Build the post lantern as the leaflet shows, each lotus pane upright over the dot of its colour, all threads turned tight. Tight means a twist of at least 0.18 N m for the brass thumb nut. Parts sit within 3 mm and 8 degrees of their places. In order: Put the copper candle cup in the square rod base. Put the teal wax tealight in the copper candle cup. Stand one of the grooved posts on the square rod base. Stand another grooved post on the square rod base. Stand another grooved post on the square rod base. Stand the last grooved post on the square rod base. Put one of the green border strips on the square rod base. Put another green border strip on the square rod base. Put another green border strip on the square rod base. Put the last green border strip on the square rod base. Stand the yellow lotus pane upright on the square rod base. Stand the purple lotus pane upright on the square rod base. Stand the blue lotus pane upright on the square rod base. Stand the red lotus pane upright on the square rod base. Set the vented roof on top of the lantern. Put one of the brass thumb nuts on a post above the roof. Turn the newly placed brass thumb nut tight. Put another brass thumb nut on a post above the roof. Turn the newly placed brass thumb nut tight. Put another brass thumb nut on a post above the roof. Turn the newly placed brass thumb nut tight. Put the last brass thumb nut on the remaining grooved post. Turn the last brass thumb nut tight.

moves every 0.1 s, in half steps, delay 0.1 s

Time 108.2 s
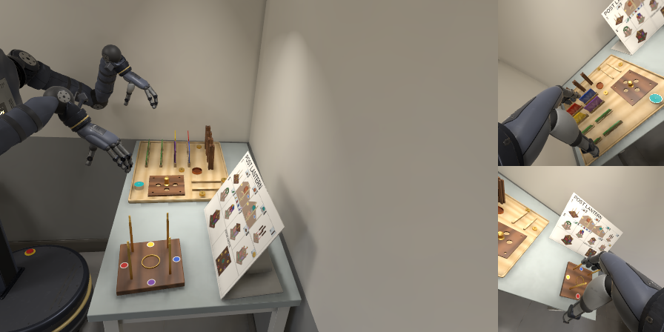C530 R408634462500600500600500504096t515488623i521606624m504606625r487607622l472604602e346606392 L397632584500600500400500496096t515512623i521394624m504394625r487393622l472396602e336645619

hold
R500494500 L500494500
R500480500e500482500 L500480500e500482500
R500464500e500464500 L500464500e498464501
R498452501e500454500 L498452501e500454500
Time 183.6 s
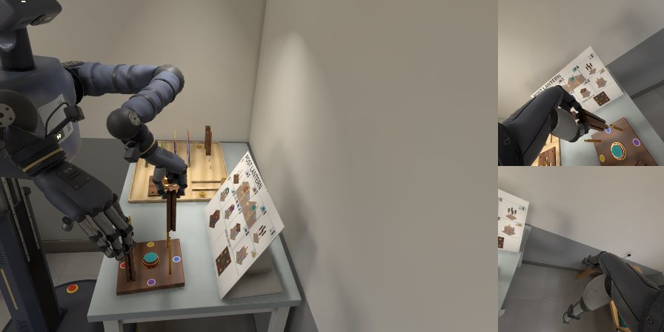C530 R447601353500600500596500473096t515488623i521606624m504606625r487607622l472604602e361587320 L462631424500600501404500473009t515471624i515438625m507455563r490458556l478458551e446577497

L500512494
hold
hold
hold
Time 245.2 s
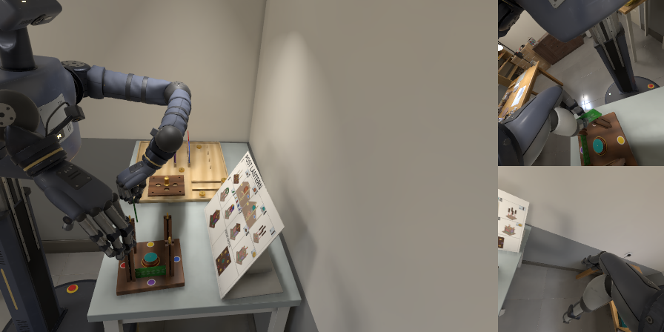C530 R447601353500600500596500473096t515488623i521606624m504606625r487607622l472604602e361587320 L431651442500600500591500542000t516462624i517447626m506456568r490459561l479460555e448598523

L499530463499516498500e497516447
L498534486e497516472
L499530498
L501518502
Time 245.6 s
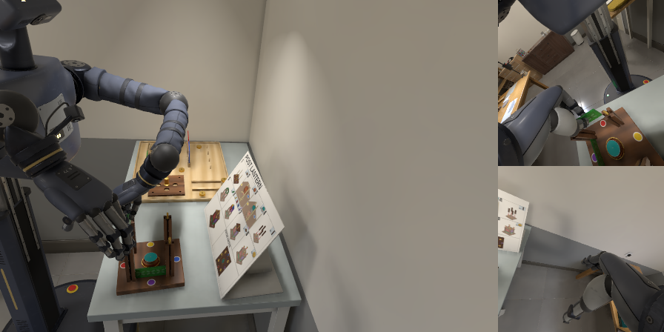C530 R447601353500600500596500473096t515488623i521606624m504606625r487607622l472604602e361587320 L431657430500600501596500526000t516462624i517447626m506456568r490459561l479460555e447601510

hold
hold
hold
L499500502492498502500
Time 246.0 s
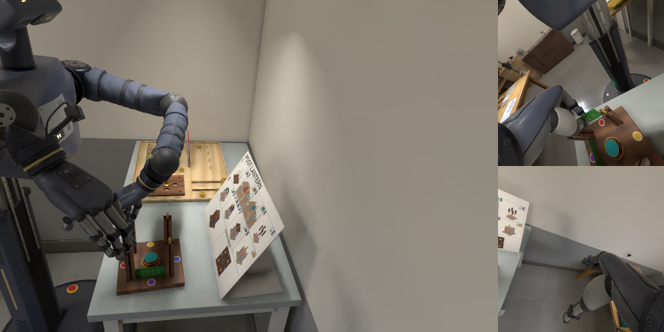C530 R447601353500600500596500473096t515488623i521606624m504606625r487607622l472604602e361587320 L431659430500600500596500527000t516462624i517447626m506456568r490459561l479460555e447603510

L499502504484496502500
L502504506480496503500
L502504506481496505500
L501504502486496504500
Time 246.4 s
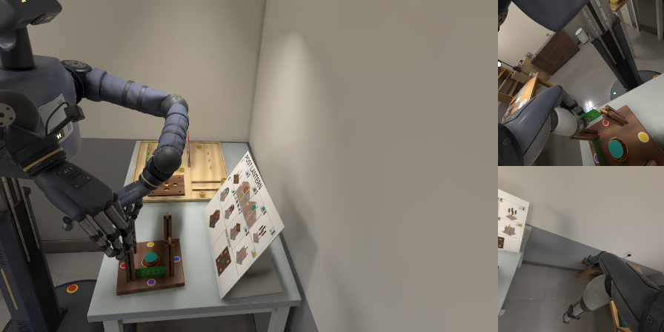C530 R447601353500600500596500473096t515488623i521606624m504606625r487607622l472604602e361587320 L431660430498599489596505529000t516462624i517447626m506456568r490459561l479460555e447606515

L499506502492498502500
L499506502
L498508507500500500500
L499508504504500501500
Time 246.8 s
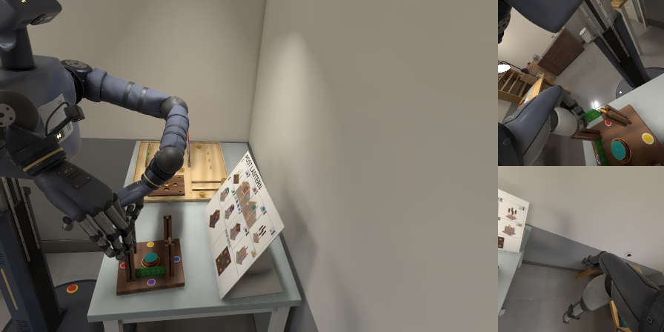C530 R447601353500600500596500473096t515488623i521606624m504606625r487607622l472604602e361587320 L431661431497599484595508530000t516462624i517447626m506456568r490459561l479460555e446609519

L500510500509500502500
L501510496511500501500
L501510496509500502500
hold
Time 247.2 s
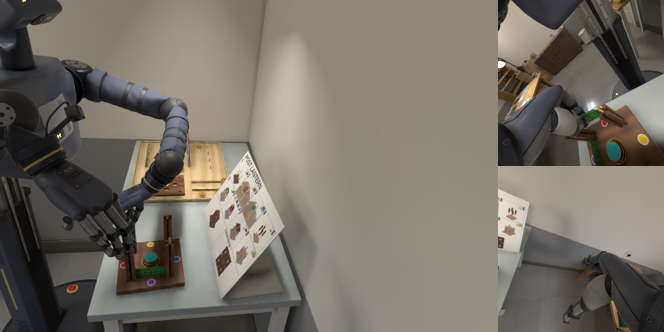C530 R447601353500600500596500473096t515488623i521606624m504606625r487607622l472604602e361587320 L431663431496599490595507530000t516462624i517447626m506456568r490459561l479460555e446609517

L500502500
hold
hold
L499518498503500497500
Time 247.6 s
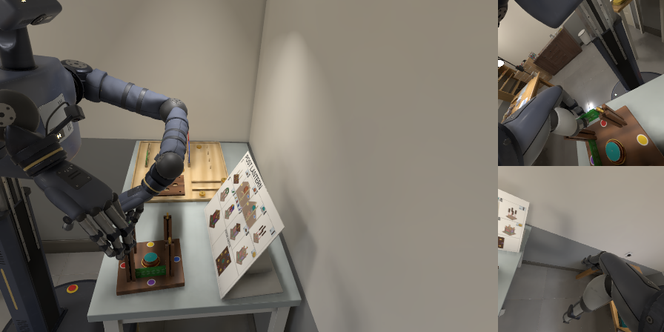C530 R447601353500600500596500473096t515488623i521606624m504606625r487607622l472604602e361587320 L431664431495599491595507530000t516462624i517447626m506456568r490459561l479460555e446609516

L498536499507500494500e500502484
L498548499e497510488
L500552500501500498500
L501556502
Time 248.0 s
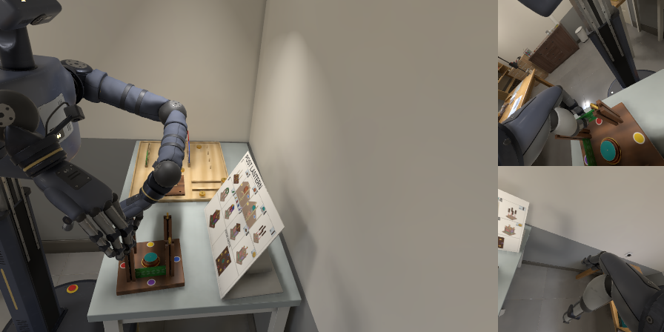C530 R447601353500600500596500473096t515488623i521606624m504606625r487607622l472604602e361587320 L430670430498600494595504530000t516462624i517447626m506456568r490459561l479460555e446610514

L501556502
L500556500
L500554500
L500546500e494518491
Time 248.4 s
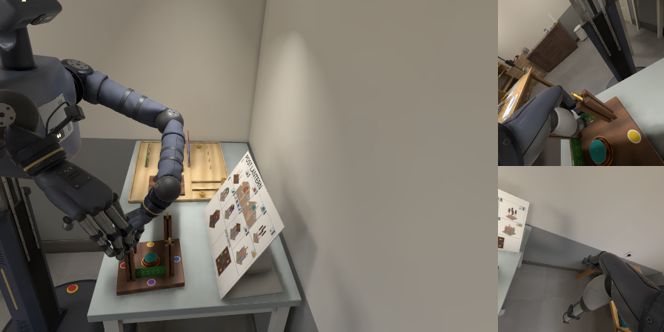C530 R447601353500600500596500473096t515488623i521606624m504606625r487607622l472604602e361587320 L431684430498600494595504530000t516462624i517447626m506456568r490459561l479460555e443618512

L500538500
L501528502
L499520502t500496499i500504499
Lt500499500i500501500
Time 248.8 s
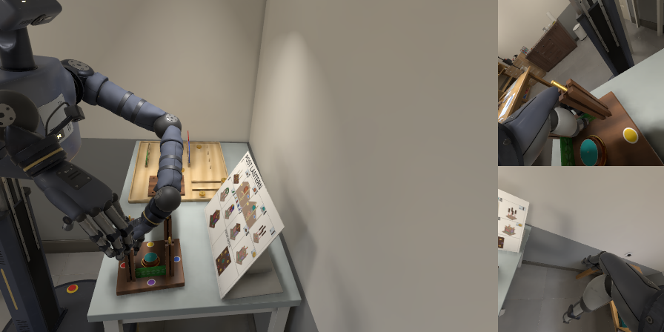C530 R447601353500600500596500473096t515488623i521606624m504606625r487607622l472604602e361587320 L430692431498600494595504530000t516462624i517447626m506456568r490459561l479460555e442621511

L500502500t500501500i500499500
Lt500502500i500498500
Lt501503499i500496500
Lt500504499i499494500
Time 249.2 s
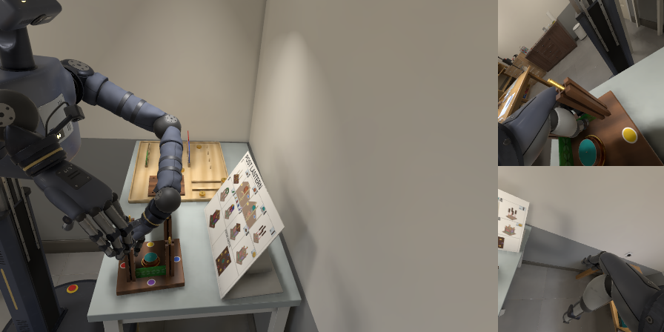C530 R447601353500600500596500473096t515488623i521606624m504606625r487607622l472604602e361587320 L430693431498600494595503530000t515464625i517447626m506456568r490459561l479460555e442622511

Lt500507500i498486500m500500503r500500502l500500502
Lt500504500i498484498m500500504r500501503
Lt500501500i499491498m500500504
Li500499499r500500502l500500502
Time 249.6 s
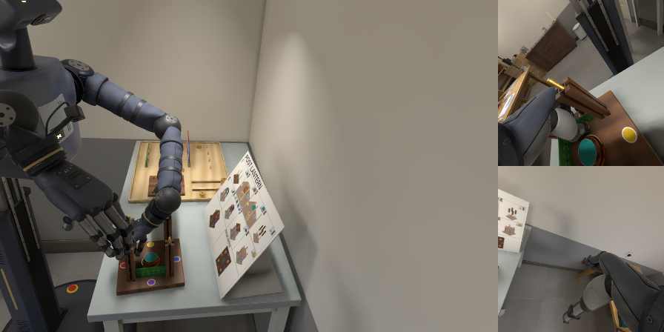C530 R447601353500600500596500473096t515488623i521606624m504606625r487607622l472604602e361587320 L431693431498600494595503530009t515470624i515435625m506456572r490460563l478460556e442622511

Lm500500502r500500502
Li500503500
Li500502500l500500501
Lr500500501
hold
Ll501501501
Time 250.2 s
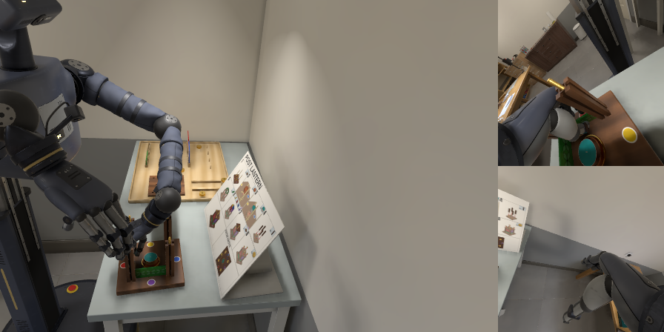C530 R447601353500600500596500473096t515488623i521606624m504606625r487607622l472604602e361587320 L431693431498600494595503530007t515469624i515437625m506456574r490460566l479461559e442622511

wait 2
L500476500
L500450500
L500428500
L500418500e517452510
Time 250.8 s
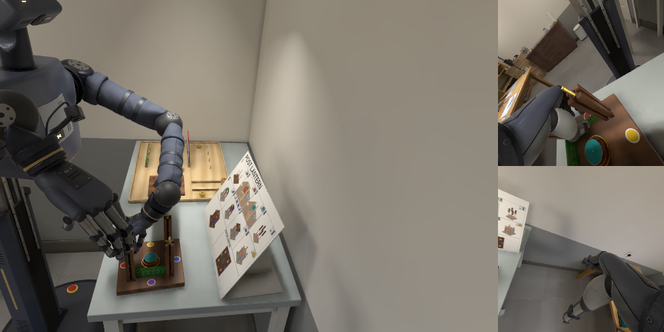C530 R447601353500600500596500473096t515488623i521606624m504606625r487607622l472604602e361587320 L431686431498600494595503530007t515469624i515437625m506456574r490460566l479461559e443620512

L500412500
L500412500t500502500i500499500
L500418500
L499426504e510458506
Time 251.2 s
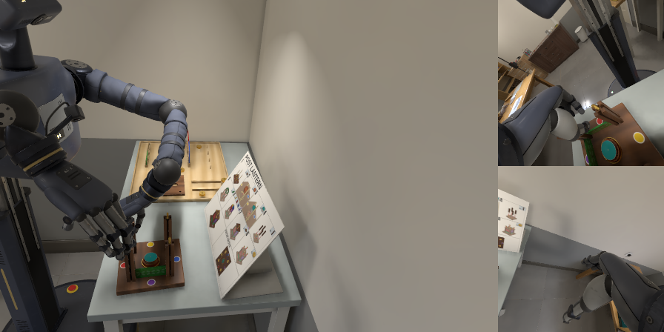C530 R447601353500600500596500473096t515488623i521606624m504606625r487607622l472604602e361587320 L431667430499600494595503530008t515469624i516437625m506456574r490460566l479461559e446610514

L495442520
L494460539
L489478569
L483490593502502499500e492490589
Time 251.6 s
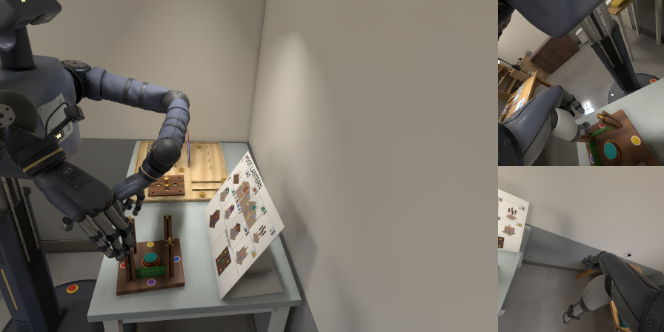C530 R447601353500600500596500473096t515488623i521606624m504606625r487607622l472604602e361587320 L430656435499600494595503530009t515471624i516436625m506456574r490460566l479461559e447603519

L480500606e484494597
L479506609502502501500e476496599
L478512607502502501500e469496597
L480514604502504501500
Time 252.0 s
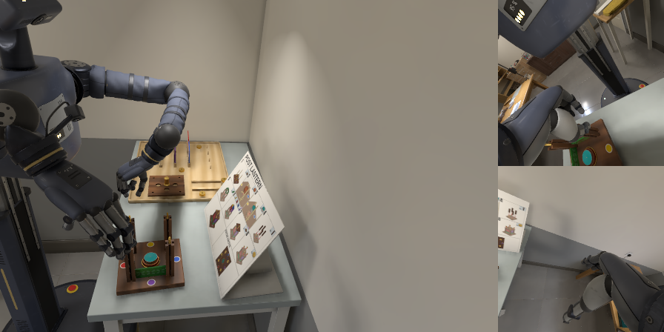C530 R447601353500600500596500473096t515488623i521606624m504606625r487607622l472604602e361587320 L425655459499600495596503529009t515471624i516436625m506456574r490460566l479461559e444601540

L480514606
L480514606
L480516606502502499500e441490590
L478516607502504499500
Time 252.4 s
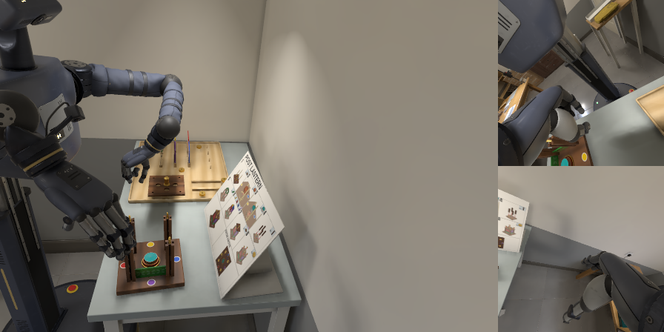C530 R447601353500600500596500473096t515488623i521606624m504606625r487607622l472604602e361587320 L421659482499600495596503528009t515471624i516436625m506456574r490460566l479461559e433602561

L480516604
L479516603502502501500
L480518604504504501500
L480518606
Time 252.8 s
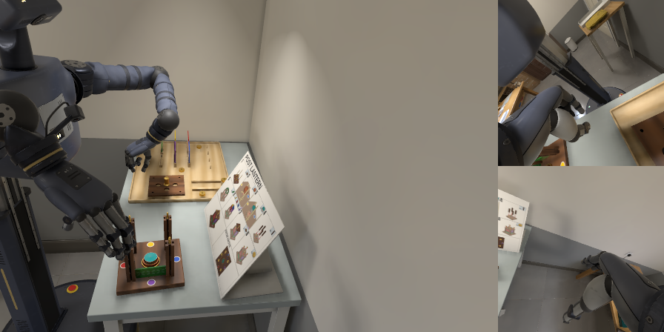C530 R447601353500600500596500473096t515488623i521606624m504606625r487607622l472604602e361587320 L416662505499600496597502526009t515471624i516436625m506456574r490460566l479461559e417600579

L480518606502502499500e409482555
L480516604502502499500e409480546
L480516604e410484536
L480518604504504499500e413480531
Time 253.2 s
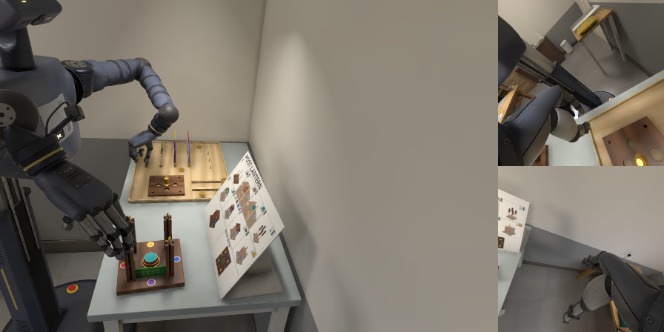C530 R447601353500600500596500473096t515488623i521606624m504606625r487607622l472604602e361587320 L412665525499600497597502524009t515471624i516436625m506456574r490460566l479461559e397597592

L481520604e417482523
L481520604
L480522604502502501500
L481522604
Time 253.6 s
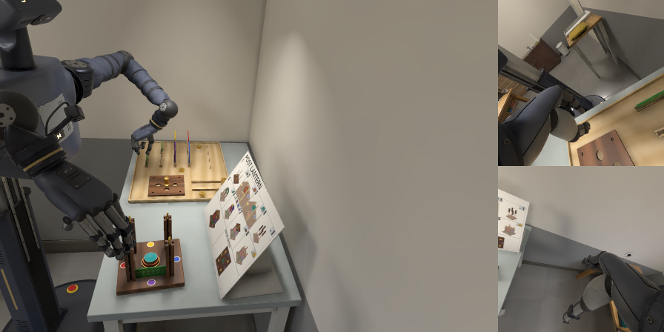C530 R447601353500600500596500473096t515488623i521606624m504606625r487607622l472604602e361587320 L407670551500600498597501523009t515471624i516436625m506456574r490460566l479461559e378593597

L481524604504504499500
L481528602
L482534600
L483540595502502499500
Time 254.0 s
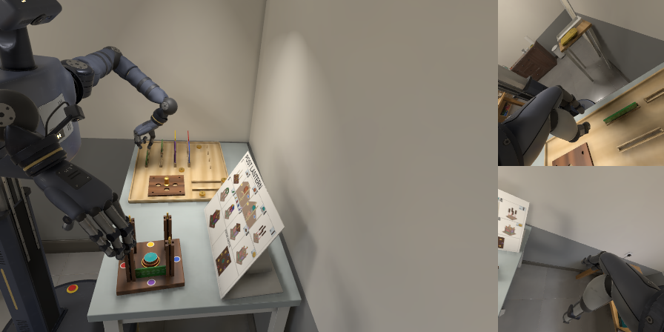C530 R447601353500600500596500473096t515488623i521606624m504606625r487607622l472604602e361587320 L402676574500600499598501521009t515471624i516436625m506456574r490460566l479461559e365590598

L486544580
L489546561
L493540537502502499500
L498528515
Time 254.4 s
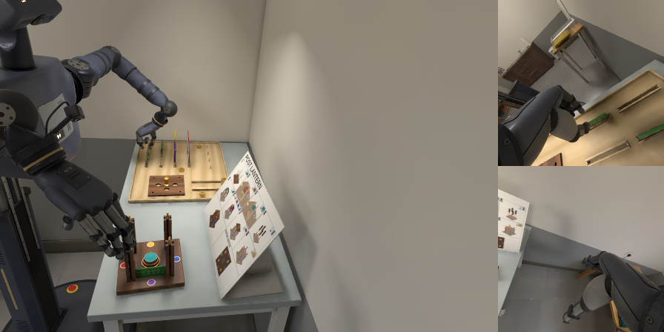C530 R447601353500600500596500473096t515488623i521606624m504606625r487607622l472604602e361587320 L399686590500600499598500520009t515471624i516436625m506456574r490460566l479461559e364590598

L499514502
L500504500
hold
hold
L501512498
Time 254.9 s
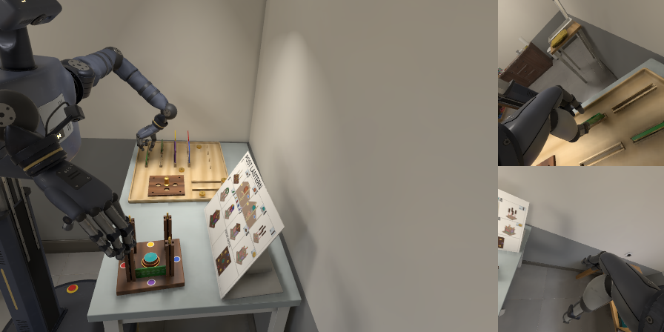C530 R447601353500600500596500473096t515488623i521606624m504606625r487607622l472604602e361587320 L399688591500600500598500519009t515471624i516436625m506456574r490460566l479461559e366591598

L503524497
L501528498
L502526499t500497500i500502500
L500520500t500496499i500503499m500500499r500500499l500500499
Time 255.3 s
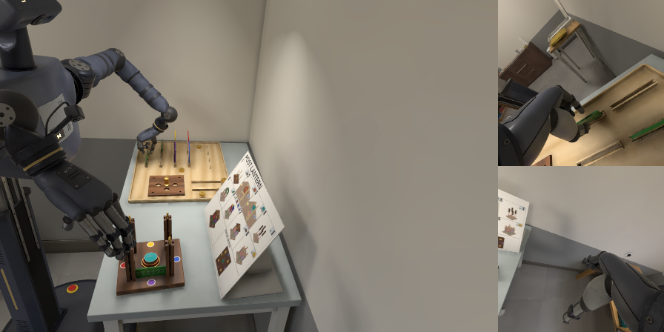C530 R447601353500600500596500473096t515488623i521606624m504606625r487607622l472604602e361587320 L400692590500600500598500519009t515471624i516436625m506456574r490460566l479461559e369592598

L500516500t500498500i500502500m500500501r499500500l500500501
Lt500498500i500502500m500500499r500500499l500500499
L500502500t500498500i500502500m500500497r500500498l500500498
Lt500501500i500501500m499500500r500499500l501500500
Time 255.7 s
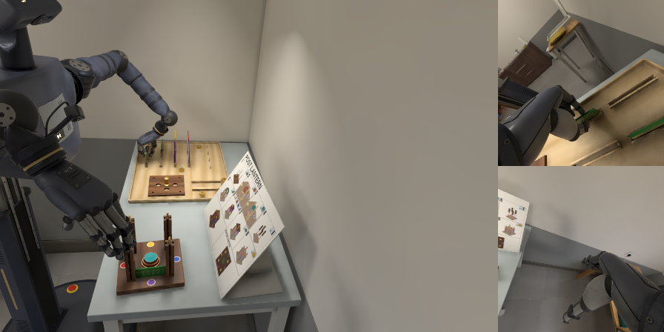C530 R447601353500600500596500473096t515488623i521606624m504606625r487607622l472604602e361587320 L400696590500600500598500519005t515468624i516439625m506456574r490460566l479461560e371593598

Lt500497499i500503499m500500499r500500499l500500499
L500500500t499497501i500503501m500500502r500500501l500500502
Lt500497501r500500501l500500501
Lt500498501i500503501
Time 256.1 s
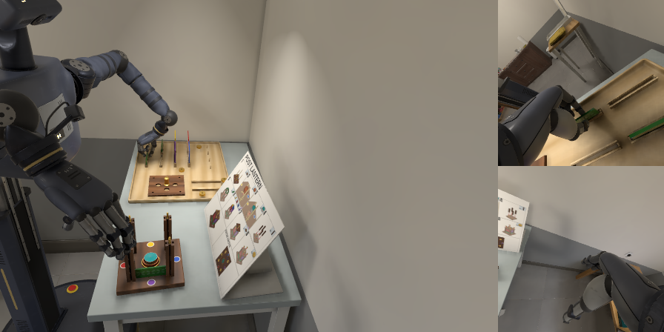C530 R447601353500600500596500473096t515488623i521606624m504606625r487607622l472604602e361587320 L400696590500600500598500519003t515466624i516441625m506456573r490460565l479461558e371593598

Lt500495500i501506500
Lt500495500i501507500
Lt500494500
Lt500497499i501505499
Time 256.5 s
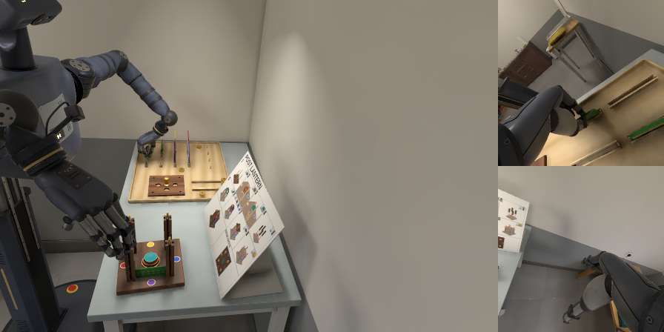C530 R447601353500600500596500473096t515488623i521606624m504606625r487607622l472604602e361587320 L400696590500600500598500519000t515462625i516445626m506456574r490460566l479461559e371593598

Lt501495498i501506498m500500498r500500498l500500498
Li501507498m500500497r500500497
Lm500500497l500500497
L500488500t500495498m500500497r500500497
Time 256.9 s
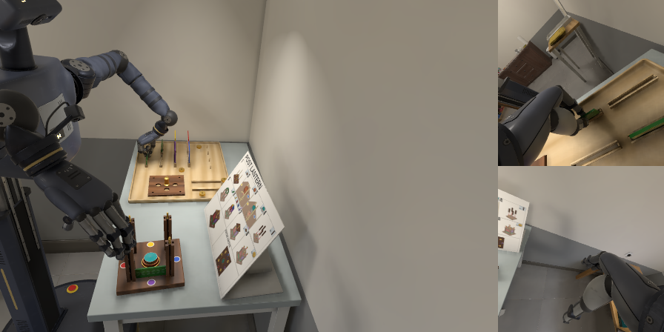C530 R447601353500600500596500473096t515488623i521606624m504606625r487607622l472604602e361587320 L400696590500600500598500519000t515462625i517446626m506456573r490460565l479461559e371593598

L500470500
L502456491500496500500i501505498m500500498r500499498l500499498
L506454476500492500500
L512458451500486500500
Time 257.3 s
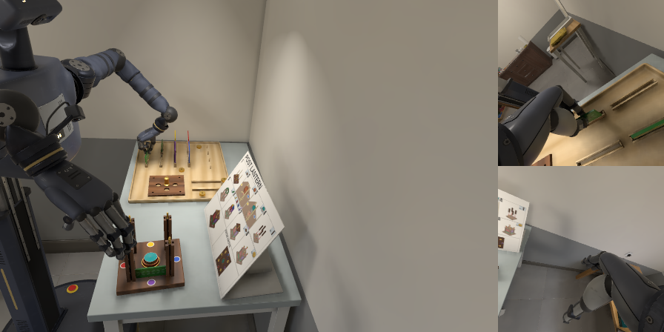C530 R447601353500600500596500473096t515488623i521606624m504606625r487607622l472604602e361587320 L400691589500600500598500520000t515462624i517447626m506456569r490460562l478461556e367591598

L520460425500478500500
L523462407500474500500
L526466400500472500500
L526470400500468500500
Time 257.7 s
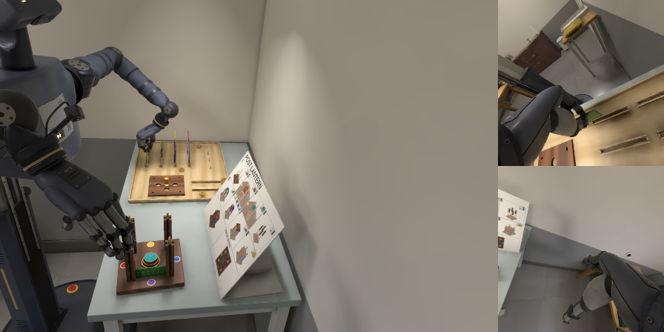C530 R447601353500600500596500473096t515488623i521606624m504606625r487607622l472604602e361587320 L404682575501600501594499534000t515462624i517447626m506456569r490459561l478460555e367590598

L526470400498468501500
L525472398498468501500
L525474398498466501500
L527474398498464499500
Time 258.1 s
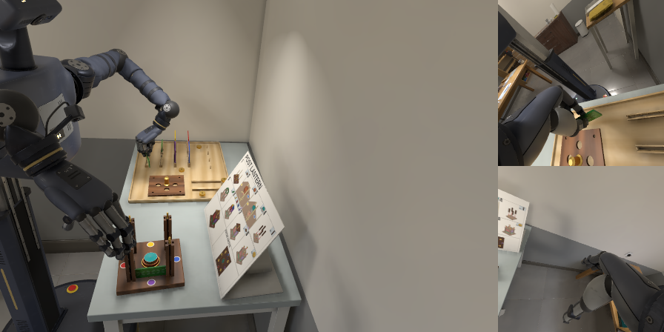C530 R447601353500600500596500473096t515488623i521606624m504606625r487607622l472604602e361587320 L409676556500600501585499553000t515462624i517447626m506456569r490459561l478460555e372592598

L527474398498464499500e542504495
L527474398498464501500e546502494
L527474398500464500500e551504491
L525476398499464498500
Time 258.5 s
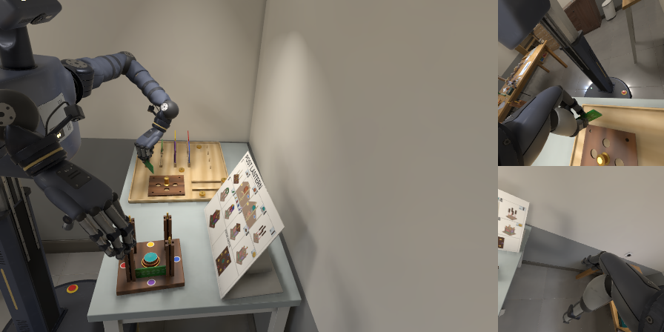C530 R447601353500600500596500473096t515488623i521606624m504606625r487607622l472604602e361587320 L415669531500600501566500575000t515462624i517447626m506456569r490459561l478460555e381593596

L527476398498464499500t502495499m500500499
L527476398498464499500
L527476398498464499500
L527476396498464499500e577502463
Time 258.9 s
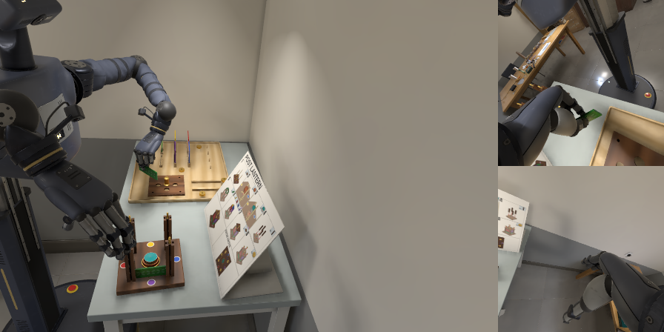C530 R447601353500600500596500473096t515488623i521606624m504606625r487607622l472604602e361587320 L420664512500600501547499588000t515462624i517447626m506456568r490459561l478460555e394595593

L527476396499464498500
L527476396499464498500
L527476396498466499500
L529476395498468499500
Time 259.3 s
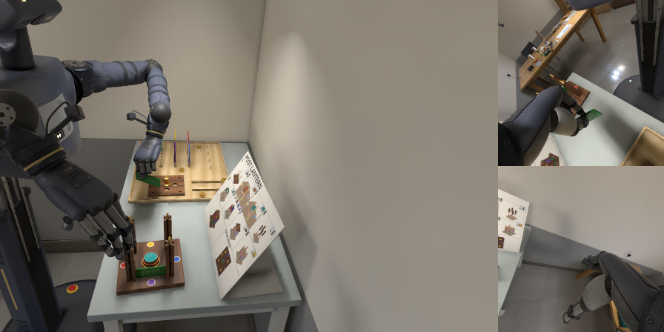C530 R447601353500600500596500473096t515488623i521606624m504606625r487607622l472604602e361587320 L426659487499600501519499598000t516462625i517446626m506456568r490459561l478460555e412596584

L529478397499468498500
L529480395499468498500e581498413
L528482394498468499500e573502407
L526488400497472497500e562504403
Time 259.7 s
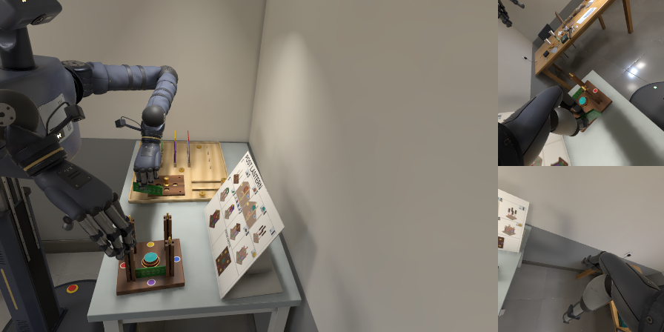C530 R447601353500600500596500473096t515488623i521606624m504606625r487607622l472604602e361587320 L432654465499600501495499600000t516462625i517446626m506456568r490459561l478460555e430596567

L524496409499476496500e551512408
L521506429499480498500e535520427
L513522455499486498500e519524452
L507530480
